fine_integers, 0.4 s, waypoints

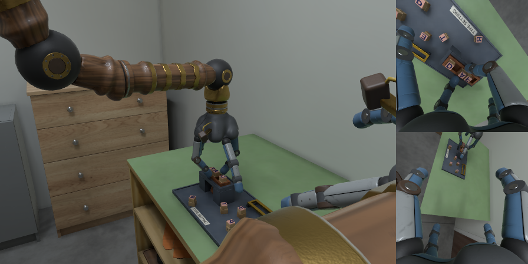R 622 -37 298, 15 75 -64, 97 -22 -3, 195, tips 0 -110 179, 109 0 179, 0 109 179, -109 0 179. L 588 498 91, -1 0 -100, -99 -15 1, 27, tips 0 23 179, 132 0 168, 0 -23 179, -130 0 169. Camera 327 -293 508, 24 91 -34, 97 -26 -1
62189,-3650,29762,-19109,-15065,-8738,19540,0,-10956,17894,10936,2,17900,1,10936,17900,-10936,2,17900,58814,49835,9087,23757,-20427,-36,2682,0,2294,17851,13184,-1,16803,35,-2348,17869,-13031,2,16910

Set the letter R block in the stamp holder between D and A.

62206,-3655,29744,-19095,-15069,-8754,19540,0,-10956,17894,10935,2,17900,1,10935,17900,-10935,2,17900,58487,49730,10663,23564,-20626,-38,2831,0,2279,17830,14540,-1,15748,35,-2448,17869,-14564,2,15832
